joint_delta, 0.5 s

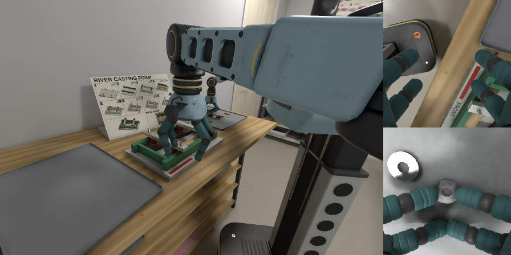R joints 54 99 -81 93 94 -63 -11, 328 -572 -2, 0 0 -100, 100 7 0, 13, tips 19 -15 108, 19 15 108, -19 6 108, -19 -7 108. L joints 97 67 -88 123 -83 95 44, 393 237 172, 0 0 -100, 98 -22 0, 56, tips 19 36 131, 19 -36 131, -19 -36 131, -19 36 131. Torso joints 705. Base. Camera 351 587 376, 8 -92 -39, -99 -10 4

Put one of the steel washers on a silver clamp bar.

R506511510510501484500487t500504498i500493496m500494496r500506496 L500500500500500500500501i500500500m500500500r500500500 B500500500
